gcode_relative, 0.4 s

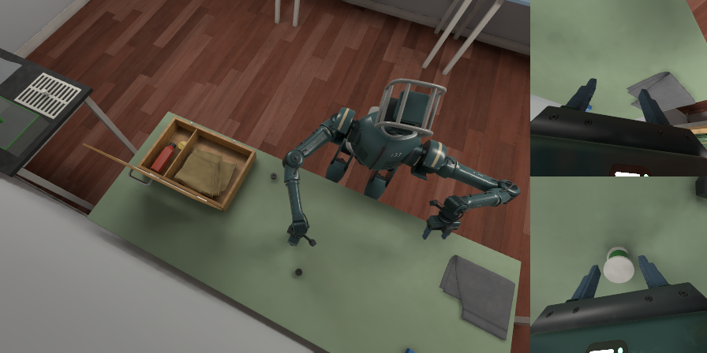R 594 -196 842, 0 0 -100, 100 1 0, 68. L 343 365 978, 37 18 -91, -45 89 0, 75. Base. Camera 904 -186 2235, -36 -19 -91, -45 90 -1

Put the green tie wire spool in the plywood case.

T1 G91 G1 X1.0 Y-0.2 Z-12.5 A0.0 B0.0 C0.0 S68.1
